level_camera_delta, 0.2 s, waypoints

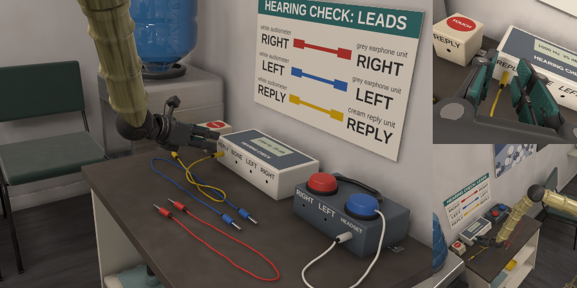R -21 428 1084, 71 40 59, 64 -1 -76, 31. Camera 516, 0 38 93, 100 -1 0

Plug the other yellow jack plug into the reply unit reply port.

R482492502490468503502
